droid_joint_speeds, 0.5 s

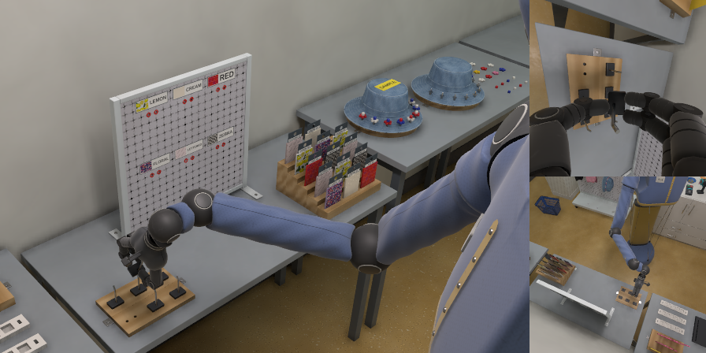R joints 27 21 -21 90 -45 -83 89, 912 -279 920, 47 -25 -85, 76 -37 53, 20, tips 0 -24 159, 15 19 160, -15 19 160. Torso joints 915. Base. Camera 221 834 2076, 26 -79 -56, -94 -34 5

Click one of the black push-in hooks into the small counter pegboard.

[0.07, 0.63, -0.64, 0.38, 1.27, 0.23, -0.49, 0.96, 0.000, 0.000, 0.000, 0.000, 0.000, 0.000, 0.000, 0.000, 0.000, -0.001, 0.000, 0.000, 0.002]
